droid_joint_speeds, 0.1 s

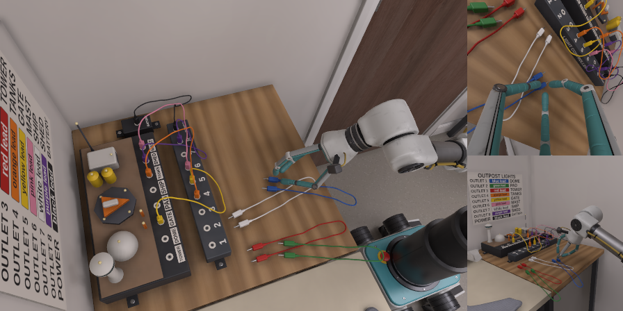R joints -11 -5 -4 128 -18 -79 75, 477 -283 45, 60 -19 -78, 11 -94 32, 20, tips 0 -17 200, 14 8 199, -14 8 200. Torso joints 422. Base. Camera 756 39 802, -20 -47 -86, -95 32 5

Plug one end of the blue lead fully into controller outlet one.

[-0.02, -0.01, 0.00, -0.01, -0.01, 0.03, 0.00, 0.88, 0.000, 0.000, 0.000, 0.000, 0.000, 0.000, 0.000, 0.000, 0.000, 0.000, 0.000, 0.000, 0.00]
